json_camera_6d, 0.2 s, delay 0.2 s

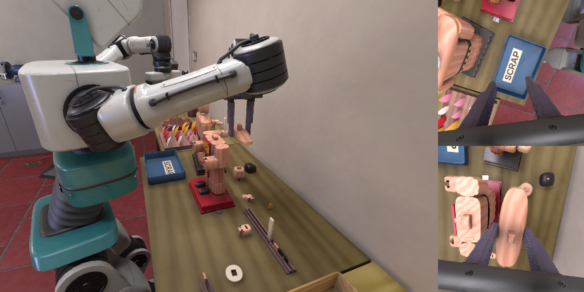R 70 -47 781, -1 91 41, 96 -11 26, 50. L -210 -126 920, -2 91 41, -67 29 -68, 57. Base. Camera 518, 1 -91 -41
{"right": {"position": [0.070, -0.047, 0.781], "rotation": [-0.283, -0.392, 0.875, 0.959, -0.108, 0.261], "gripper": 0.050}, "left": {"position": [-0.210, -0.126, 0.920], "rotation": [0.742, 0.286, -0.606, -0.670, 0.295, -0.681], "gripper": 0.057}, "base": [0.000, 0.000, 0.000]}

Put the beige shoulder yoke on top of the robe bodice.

{"right": {"position": [-0.002, -0.074, 0.750], "rotation": [-0.342, -0.383, 0.858, 0.940, -0.123, 0.319], "gripper": 0.040}, "left": {"position": [-0.211, -0.127, 0.920], "rotation": [0.741, 0.286, -0.607, -0.671, 0.298, -0.679], "gripper": 0.057}, "base": [0.000, 0.000, 0.000]}
